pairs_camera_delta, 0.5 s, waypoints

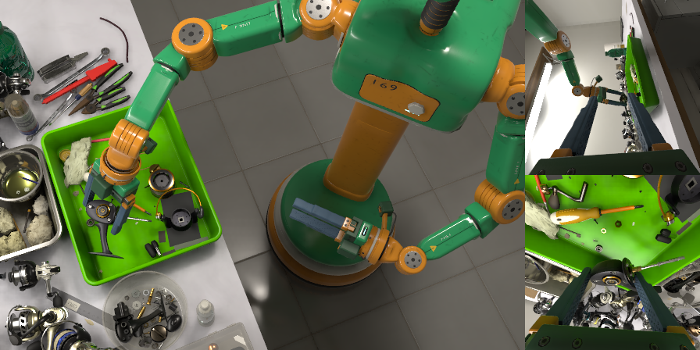R -309 76 1213, -38 60 71, 72 67 -18, 69. L 68 66 1198, -91 -41 12, -6 40 92, 49. Camera 1261, 6 -40 -92

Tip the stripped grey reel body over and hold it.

R: position x=+24 y=-4 z=-6 rotation rx=-1.0 ry=+1.6 rz=+5.3 grip=-10 | L: position x=+0 y=+0 z=+0 rotation rx=-0.3 ry=+0.2 rz=+0.0
